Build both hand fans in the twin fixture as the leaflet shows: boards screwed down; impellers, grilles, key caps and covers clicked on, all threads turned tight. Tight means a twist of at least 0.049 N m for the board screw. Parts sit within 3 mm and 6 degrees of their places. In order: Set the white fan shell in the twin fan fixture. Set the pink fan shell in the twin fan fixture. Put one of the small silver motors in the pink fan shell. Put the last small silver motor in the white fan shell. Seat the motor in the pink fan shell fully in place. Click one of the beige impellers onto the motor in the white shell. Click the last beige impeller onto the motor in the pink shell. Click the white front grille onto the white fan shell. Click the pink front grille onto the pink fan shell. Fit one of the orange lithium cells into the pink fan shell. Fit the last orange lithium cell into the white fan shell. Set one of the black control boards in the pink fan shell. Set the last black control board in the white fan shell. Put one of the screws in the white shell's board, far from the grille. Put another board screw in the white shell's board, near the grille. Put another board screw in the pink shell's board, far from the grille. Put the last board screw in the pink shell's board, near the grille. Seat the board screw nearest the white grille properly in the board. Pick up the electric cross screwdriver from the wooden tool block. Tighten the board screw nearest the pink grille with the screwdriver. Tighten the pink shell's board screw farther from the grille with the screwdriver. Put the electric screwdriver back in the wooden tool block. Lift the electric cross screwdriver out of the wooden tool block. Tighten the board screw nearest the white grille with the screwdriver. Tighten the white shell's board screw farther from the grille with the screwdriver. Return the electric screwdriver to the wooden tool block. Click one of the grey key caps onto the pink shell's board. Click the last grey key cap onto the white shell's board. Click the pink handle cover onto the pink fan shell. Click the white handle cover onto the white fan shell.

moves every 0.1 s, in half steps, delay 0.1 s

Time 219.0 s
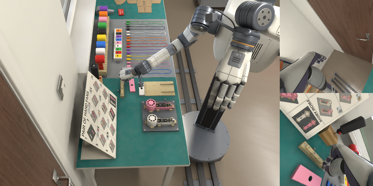C553 R487823512493594534400494494000t515539625i517551626m506544573r490541564l478539558e579758544 L562648361500600500542500591096t515512623i521394624m504394625r487393622l472396602e646636393

R592488441500500497500i500498499e516484521
R591490440e507488516
R591494440500500497500e501492511
R591496440500500497500t500504499r500500501e496496505
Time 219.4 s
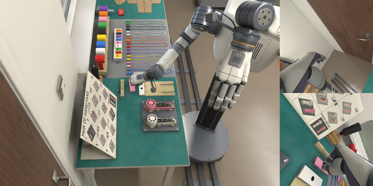C553 R505820501494594534400495494000t515539625i517550625m506544573r490541564l478539558e582754549 L562648361500600500542500591096t515512623i521394624m504394625r487393622l472396602e646636393

R591498440501500496500i500501500m500500501e504504495
R591500440i500501500r500500502l500500501e499508489
R591502440t500504499e504514483
R592500438500500497500m500500501e496514479
